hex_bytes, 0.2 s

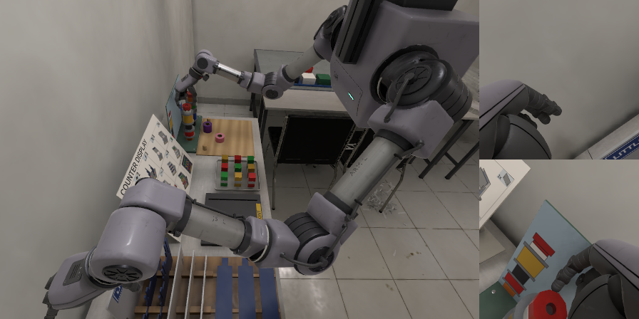R -212 594 1015, 5 100 -1, -96 5 -27, 32, tips 15 14 124, 23 79 126, 5 43 74, -11 40 66, -27 38 60. L -221 486 166, 0 100 2, 100 0 1, 96, tips 15 12 123, 26 -105 124, 5 -106 125, -16 -106 122, -40 -102 103. Base. Camera 1633, 5 68 74, 100 -7 0

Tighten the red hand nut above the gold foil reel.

81F80A8077927BF769A2D800800800800800800800800800800800800800800800800800800800800800000800800800800800800800800800800800800800800800800800800
